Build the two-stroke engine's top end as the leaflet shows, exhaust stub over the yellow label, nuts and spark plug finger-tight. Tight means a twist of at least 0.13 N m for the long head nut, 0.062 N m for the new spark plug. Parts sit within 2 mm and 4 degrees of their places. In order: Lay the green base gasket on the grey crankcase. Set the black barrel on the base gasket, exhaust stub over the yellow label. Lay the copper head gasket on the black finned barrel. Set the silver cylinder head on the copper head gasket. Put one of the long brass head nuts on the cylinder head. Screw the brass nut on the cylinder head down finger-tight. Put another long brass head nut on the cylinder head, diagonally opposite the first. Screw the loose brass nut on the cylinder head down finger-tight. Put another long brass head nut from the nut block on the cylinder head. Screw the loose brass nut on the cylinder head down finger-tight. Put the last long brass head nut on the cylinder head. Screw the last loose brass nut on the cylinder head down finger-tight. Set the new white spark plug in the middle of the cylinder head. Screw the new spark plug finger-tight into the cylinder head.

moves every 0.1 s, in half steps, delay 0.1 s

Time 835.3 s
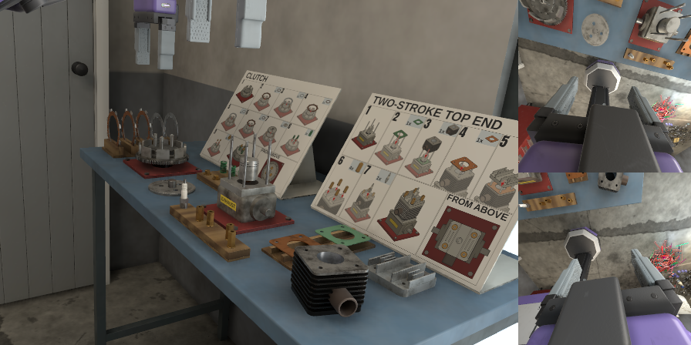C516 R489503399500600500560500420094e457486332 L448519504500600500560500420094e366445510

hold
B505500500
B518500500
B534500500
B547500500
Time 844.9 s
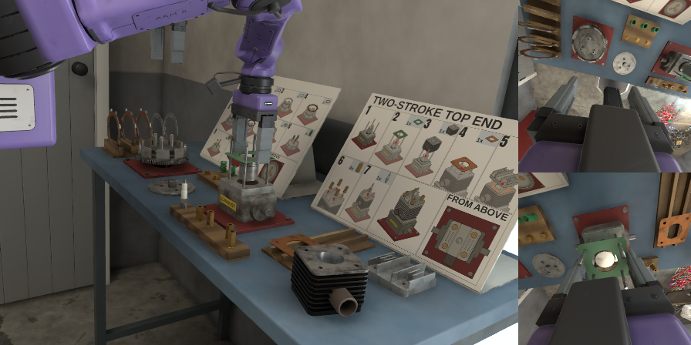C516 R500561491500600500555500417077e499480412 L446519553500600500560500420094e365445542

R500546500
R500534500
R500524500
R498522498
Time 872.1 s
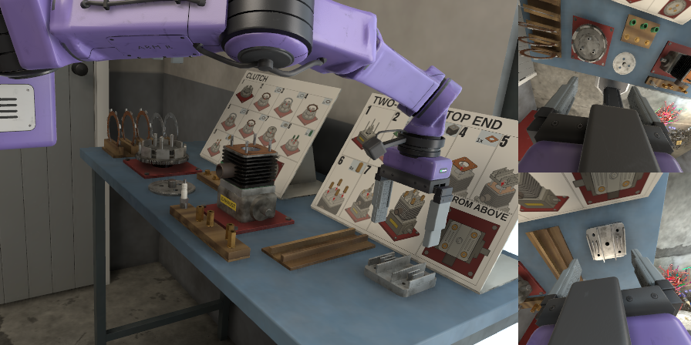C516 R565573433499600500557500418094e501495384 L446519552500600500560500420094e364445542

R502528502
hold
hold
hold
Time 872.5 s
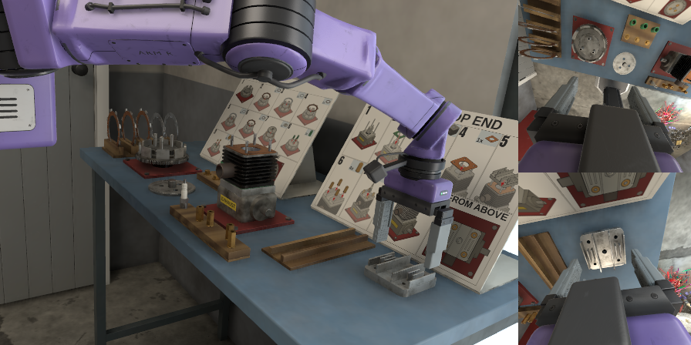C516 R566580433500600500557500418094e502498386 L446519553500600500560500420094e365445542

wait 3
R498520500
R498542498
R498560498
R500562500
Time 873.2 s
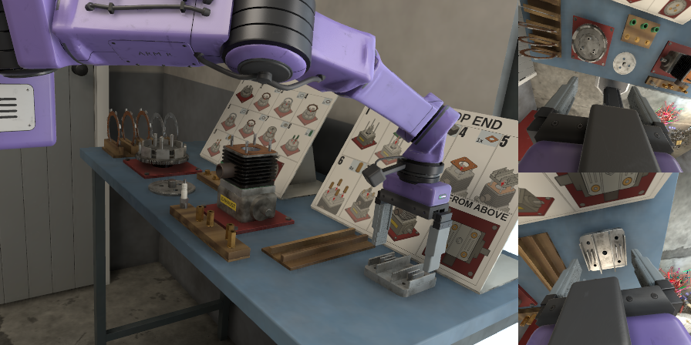C516 R566582433500600500557500418094e502499387 L446519553500600500560500420094e365445542

R500546502
R500524500
hold
hold
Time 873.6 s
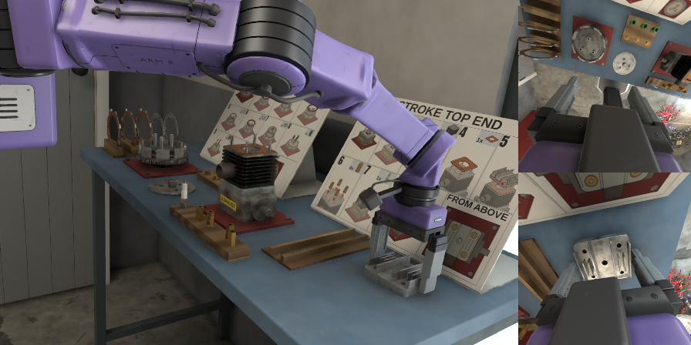C516 R566591433500600500557500418094e503502389 L446519553500600500560500420094e365445542

hold
hold
R500500500500500500480
hold
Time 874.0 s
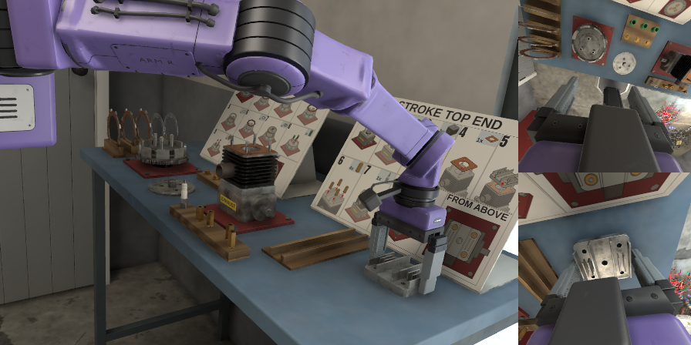C516 R566591433500600500557500418094e503502389 L446519553500600500560500420094e365445542

hold
hold
R500486500
R500464500e497486488
R491428509e494470475
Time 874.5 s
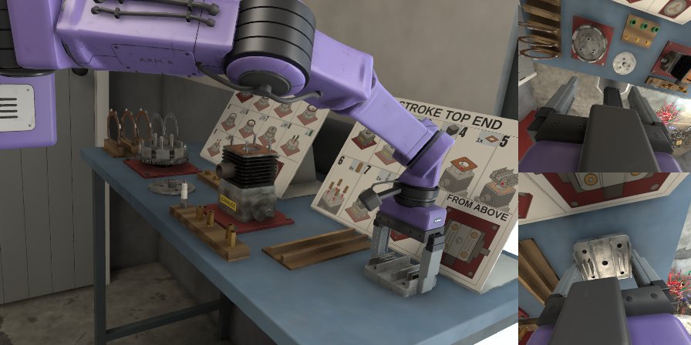C516 R566590433500600500557500418086e503502389 L446519553500600500560500420094e365445542

R473396525e491458467
R449376545
R427374565
R411382581
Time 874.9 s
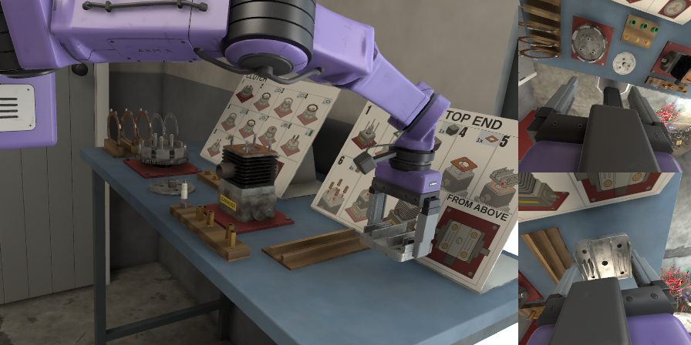C516 R561574437500600500557500418086e501496384 L446519552500600500560500420094e365445542

R400392588
R396400592500502502500e491448509
R394402594e490448517
R392404595e491448529
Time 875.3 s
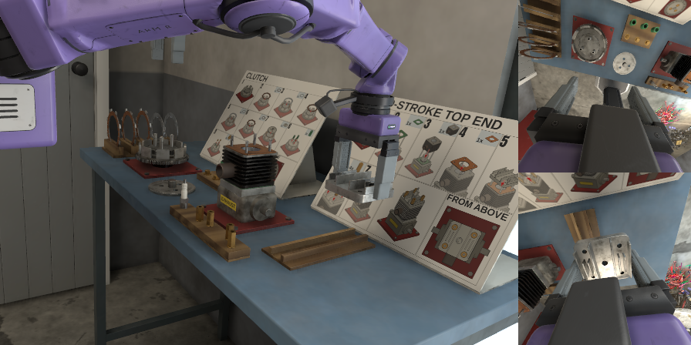C516 R546557451500600500556500417086e499486383 L446519553500600500560500420094e365445542

R390404595e490444539
R388408597e487442547
R386414597e486442557
R383428603e483444567
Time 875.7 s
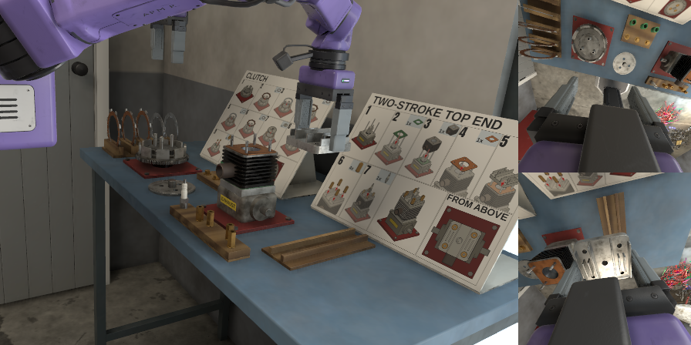C516 R528542467500600500556500417086e498477388 L446519553500600500560500420094e365446542

R379448606e482450577
R385476601e484462581
R399504588e488478575
R425528567
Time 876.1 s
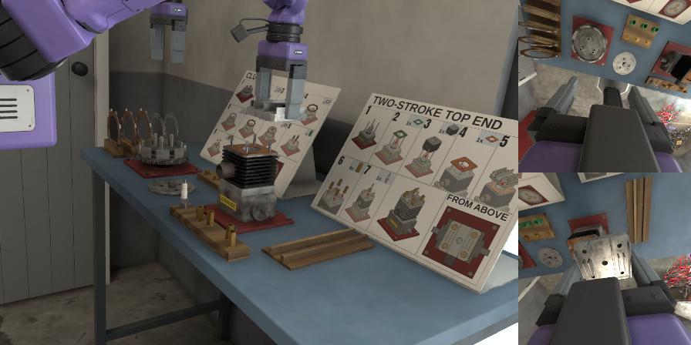C516 R509535483500600499556499417086e495469400 L446519553500600500560500420094e365446542

R449544545
R473548523
R489546509
R496536502
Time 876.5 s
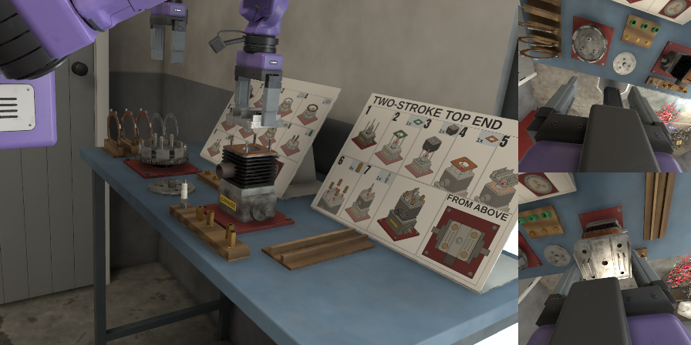C516 R501541491500600500556500417086e494469409 L446519553500600500560500420094e365445542

hold
hold
hold
R498498500
hold
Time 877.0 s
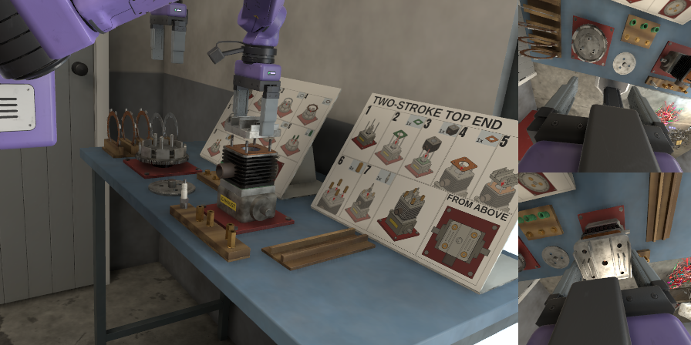C516 R501545491500600500556500417086e495470410 L446519553500600500560500420094e365445542

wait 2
R500500500
R500504500
R500510500
R498512500
R498512500
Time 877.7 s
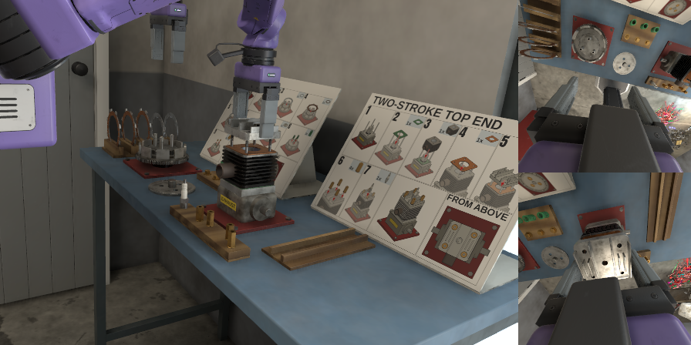C516 R501547491500600500556500417086e495471410 L446519553500600500560500420094e365445542

R498512500e506512499
R500512500
R500512498
R500512498
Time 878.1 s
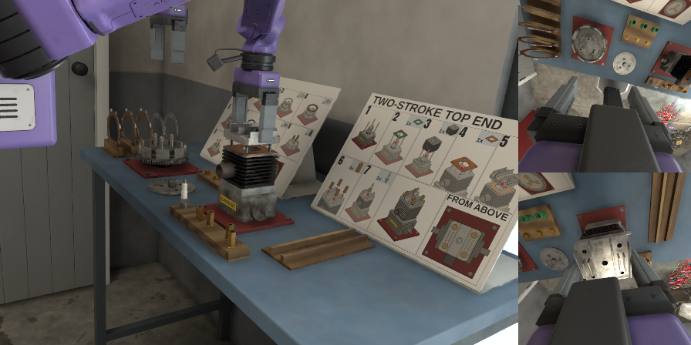C516 R500549491500600500556500417086e496472410 L446519553500600500560500420094e365445542

R498512498
R498512500
R498514500
R500514500
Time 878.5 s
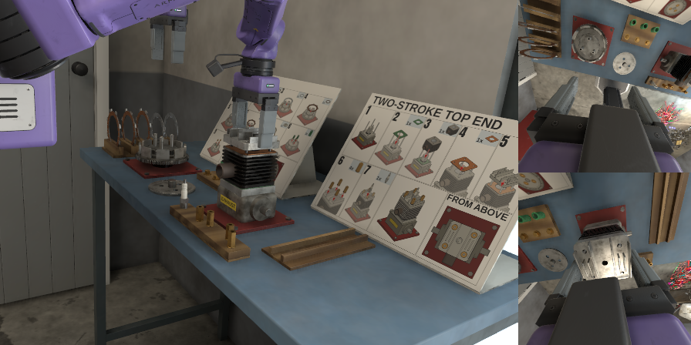C516 R500552491500600500556500417086e496473410 L446519553500600500560500420094e365445542

R500512500
R500510500
hold
hold
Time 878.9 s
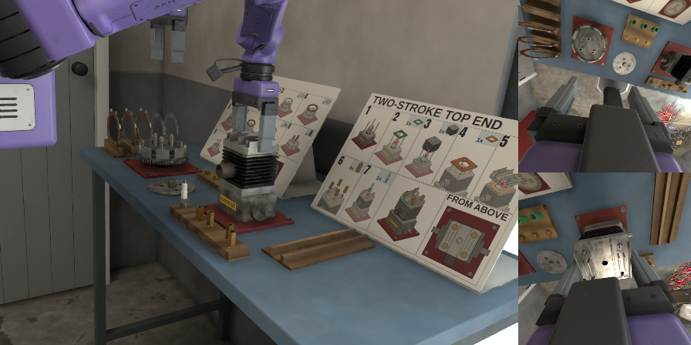C516 R500553491500600500556500417086e497474411 L446519553500600500560500420094e365445542

hold
R500498500
hold
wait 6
R500498500500500500510
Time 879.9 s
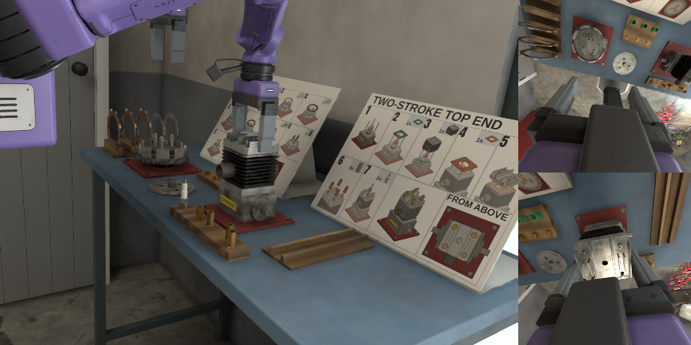C516 R501553491500600500556500417086e497474411 L446519553500600500560500420094e365445542

R500500500
hold
R498484500
R498458500
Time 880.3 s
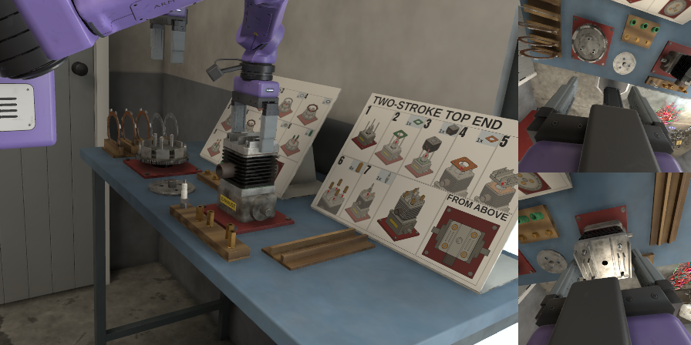C516 R501553491500600500556500417094e497474411 L446519553500600500560500420094e365445542

R499438494500496500500
R498434484500490500460
R498444464500482500460e499486454
R494456441500474500460
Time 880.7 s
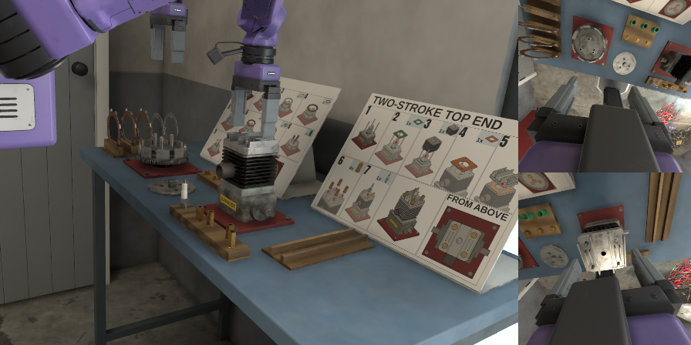C516 R500544490500600500558500419079e495470409 L446519553500600500560500420094e365445542

R493474413500466500464
R488496386500458500500
R485524372500452500500e503540372
R479552367498448500500e501562371
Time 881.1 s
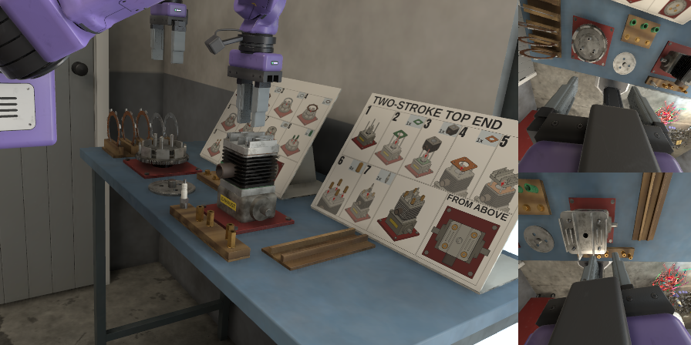C516 R499540476500600501573500432028e496470395 L446519553500600500560500420094e365445542

R481576373498446502500
R482594382498446502500
R487604396498448502500
R487610410498450500500
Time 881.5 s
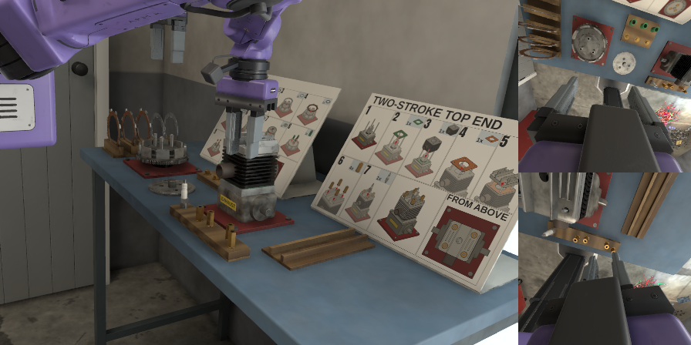C516 R496552455500600501590501457028e495481374 L446519553500600500560500420094e365445542

R491608431498456500500
R495600455498464500500
R498582476500476500500
R499562490
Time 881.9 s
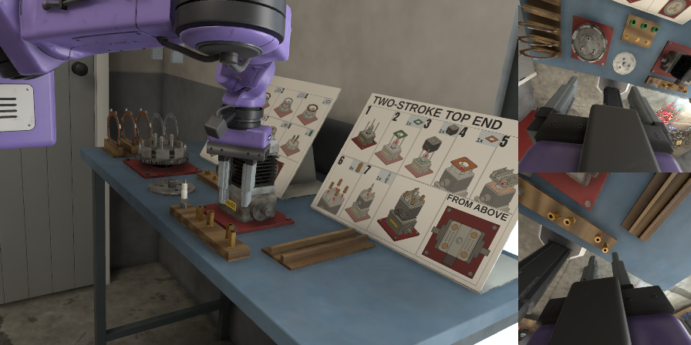C516 R495570444499600500598501480028e493492364 L446519552500600500560500420094e365445542

R500540496
hold
hold
hold
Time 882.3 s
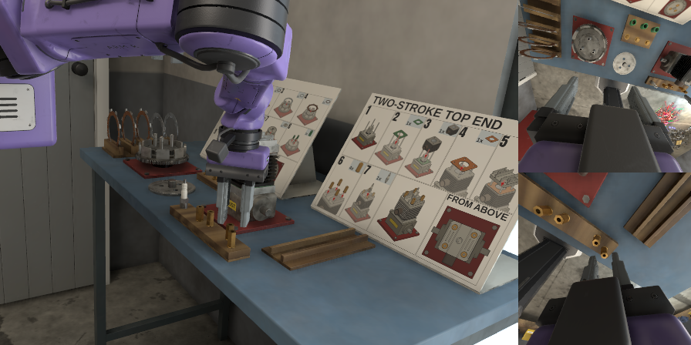C516 R495576443499600500599501483028e493494364 L446519553500600500560500420094e365445542

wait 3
R498512502500482500500e503508506
R498522504500466500500e505510507
R498534504500466500500e509514515
R500534502
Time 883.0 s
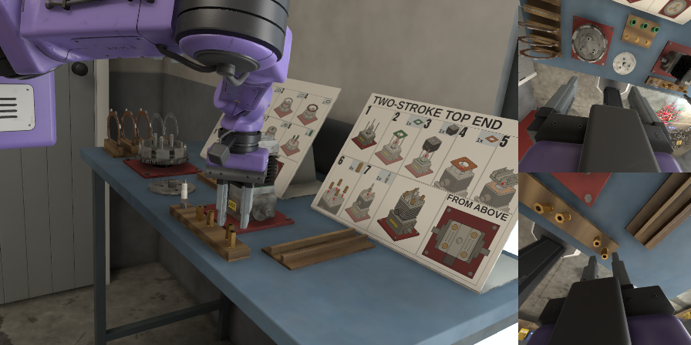C516 R495578444499600500600501490028e494495364 L446519553500600500560500420094e365445542

R500526500
R500514498500498498500
hold
hold
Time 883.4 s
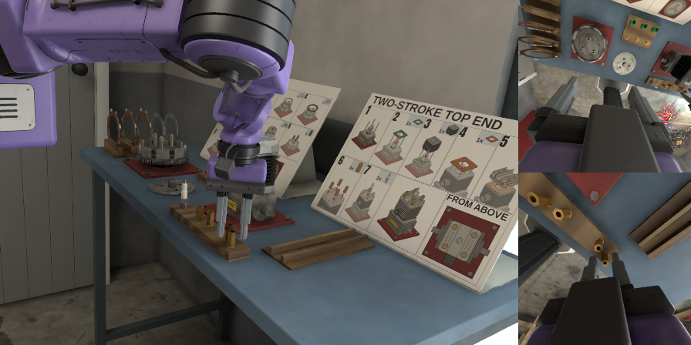C516 R495582444500600500600500500028e495496366 L446519553500600500560500420094e365445542

hold
hold
R500500502500500500472
hold
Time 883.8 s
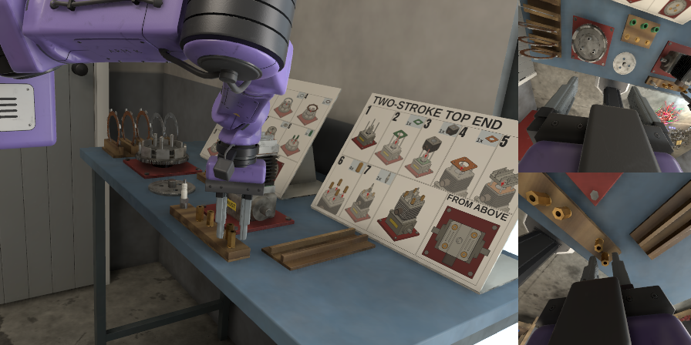C516 R495583444500600500600500500028e495496366 L446519553500600500560500420094e365445542

hold
R500500500
R500486500
R500462500
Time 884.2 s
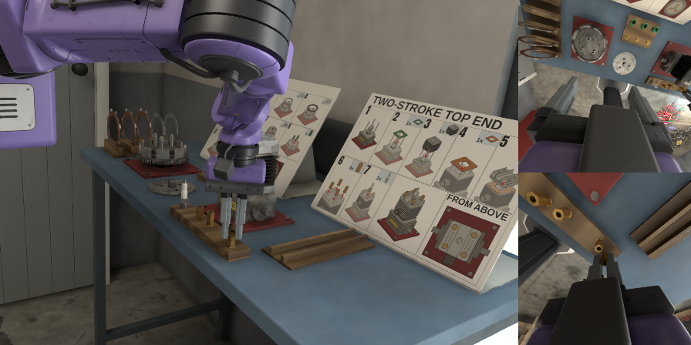C516 R495583444500600500600500500012e495496366 L446519553500600500560500420094e365445542

R502426504500478500500
R503390510500436500500
R506366523498396500500
R508354537498372500500e502458516
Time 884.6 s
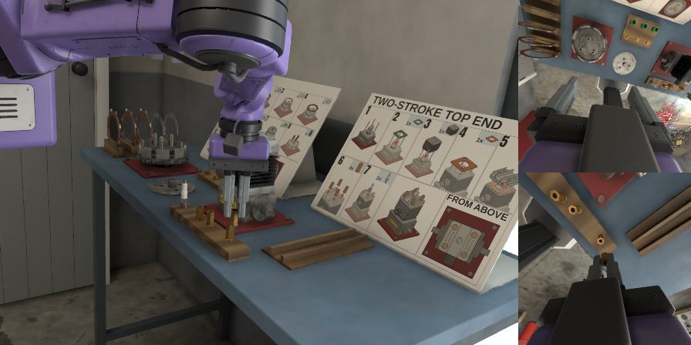C516 R495570445500600501598500518012e493494364 L446519553500600500560500420094e365445542

R515354552498364500500e512454541
R519358566498362500500e516448556
R526364579500360500500e521450574
R531374592500360500500
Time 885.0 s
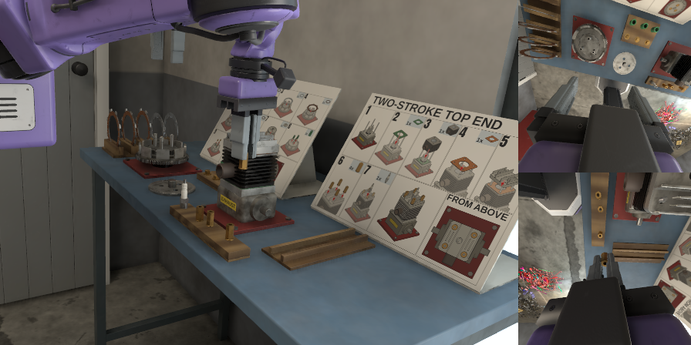C516 R498547453500600500559500581012e494487368 L446519553500600500560500420094e365445542

R536392604500362500500
R538416617500366500500
R540448621500374500500e522494623
R538484617502386500500e520518617
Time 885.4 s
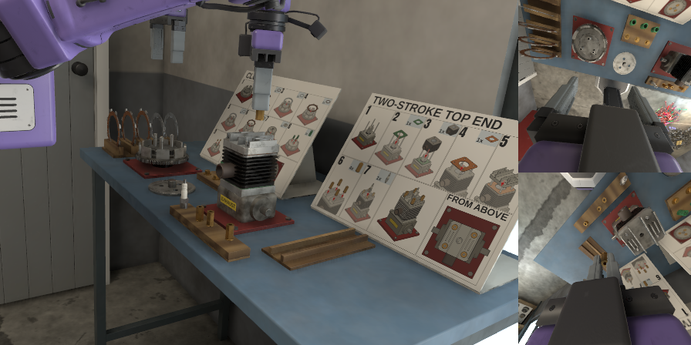C516 R504529470500600499486501599012e498479384 L446519552500600500560500420094e365445542

R534516602502398500500e518538598
R528542581502410500500
R518562556502426498500
R513576533502444498500
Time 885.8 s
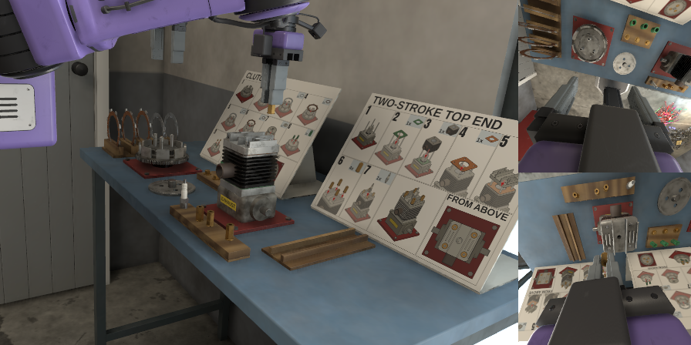C516 R509531486499600499434500575012e501483402 L446519553500600500560500420094e365445542

R506568517502462498500
R501546506
hold
hold
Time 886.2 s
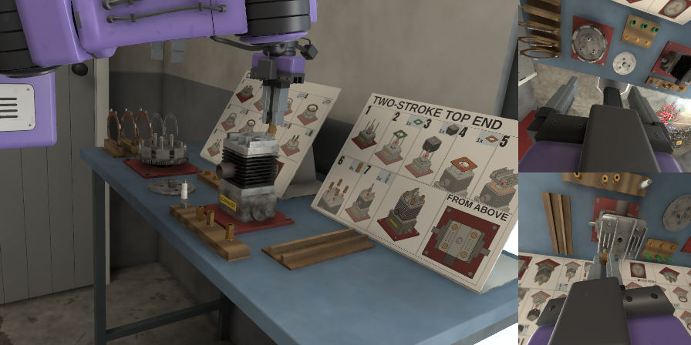C516 R510541489500600500420500559012e502489406 L446519553500600500560500420094e365445542

hold
hold
hold
R500504500
R500508500
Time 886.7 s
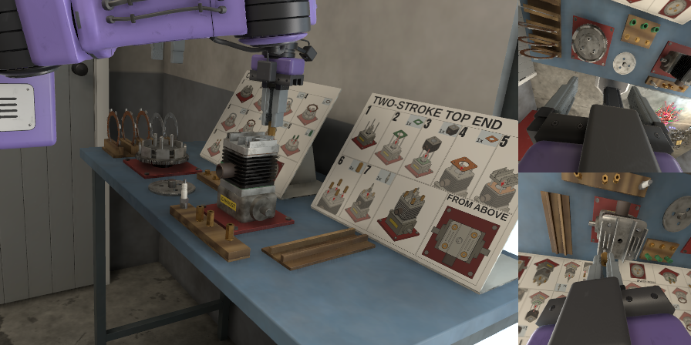C516 R510542489500600500419500559012e502490406 L446519553500600500560500420094e365445542

R500512500
R500512500
R500512498
R500512498
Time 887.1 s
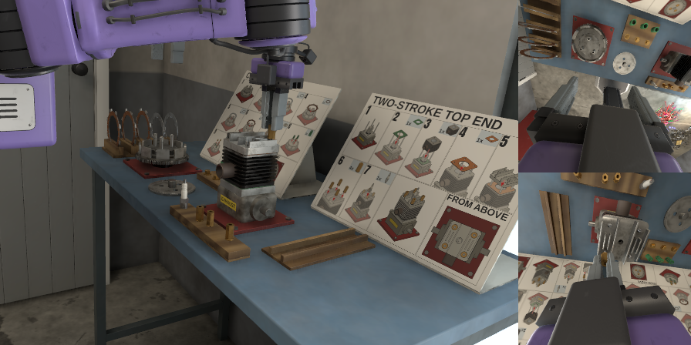C516 R510544489500600500419500559012e502491406 L446519553500600500560500420094e365445542

R500512500
R500514500
hold
hold
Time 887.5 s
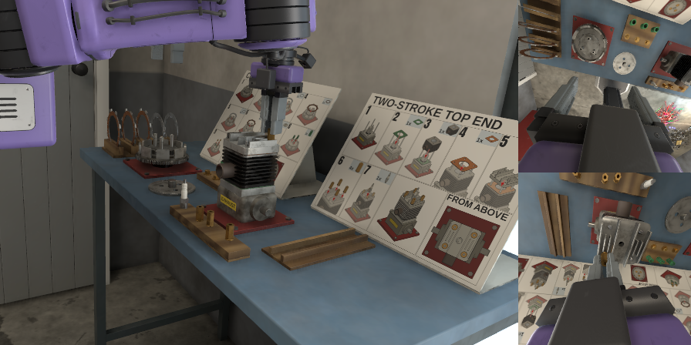C516 R510545489500600500419500559012e502491406 L446519552500600500560500420094e365445542

R502504500
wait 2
R502504500500546500500e500498500
R502502500500592500500
R502502500500630500500
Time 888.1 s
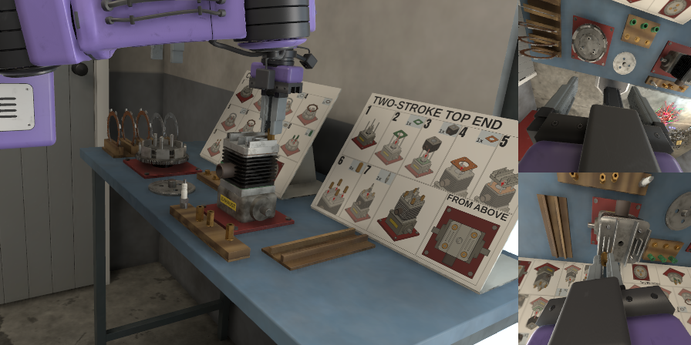C516 R510545489500600500426500568012e502491406 L446519553500600500560500420094e365445542

R502502500500642500500e494468503
R502502500500644500500
R502502500500644500500
R502502500500644500500e489462505
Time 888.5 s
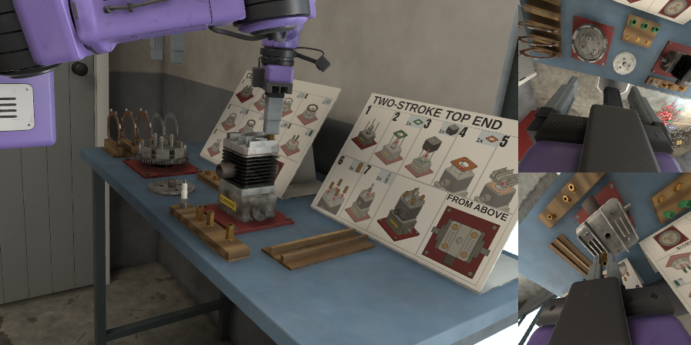C516 R510545489500600500496500600012e501486406 L446519553500600500560500420094e365445542

R502502500500646500500
R502502500500646500500
R502502500500646500500e485460507
R502502500500646502500
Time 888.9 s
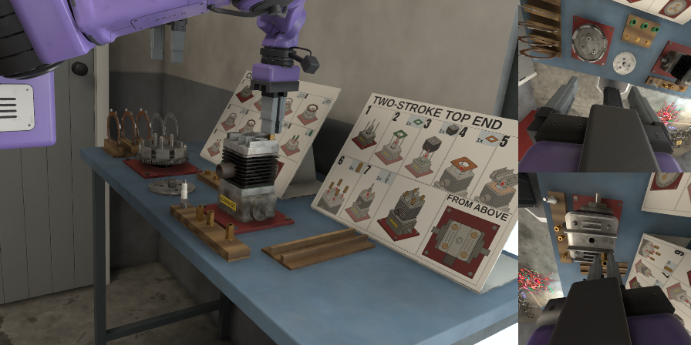C516 R510545489500600500571500570012e499479407 L446519553500600500560500420094e365445542

R502500500500646502500e485464509
R502500500500646500500
R502500500500644500500
R502500500500644500500e476456516
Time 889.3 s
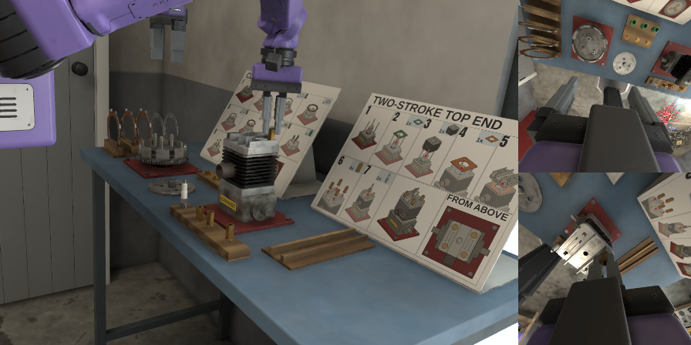C516 R510545489500600500600500495012e497473408 L446519553500600500560500420094e365445542

R500500500500644500500
R500500500500646500500e472460517
R500500500500646500500
R500500500500646500500
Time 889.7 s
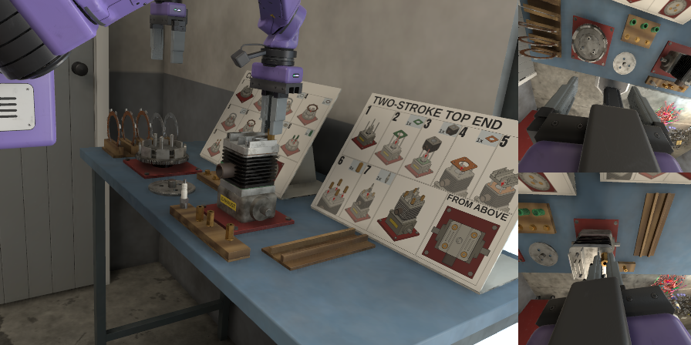C516 R510546489500600500564500423012e492465411 L446519553500600500560500420094e365445542

R500500500500644500500e465458527
R500500500500644500500
R500500500500636500500
R500500500500600500500
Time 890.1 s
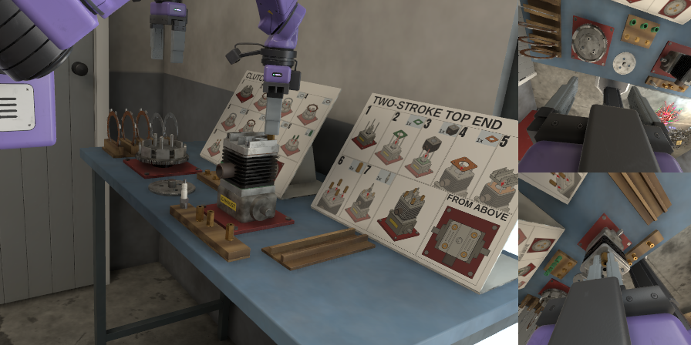C516 R510546489500600500487500401012e486458415 L446519553500600500560500420094e365445542

R500500500500548500510
R500500500500472500500e513512489
R500500500500410500500
R502500500500368500500
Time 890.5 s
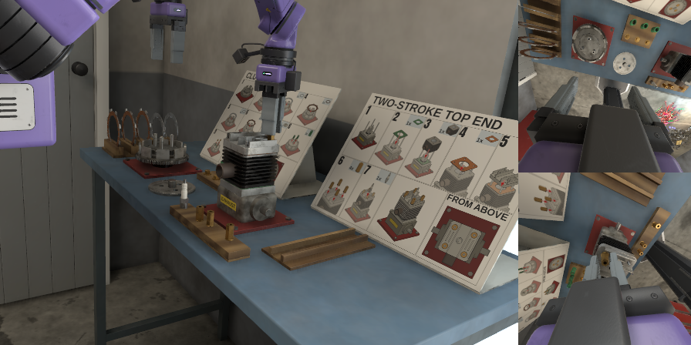C516 R510546489500600500466500406022e483455418 L446519553500600500560500420094e365445542

R502500498500352500500e544546466
R500500500500348500500
R500500500500346500500
R500500500500346500500e535548475
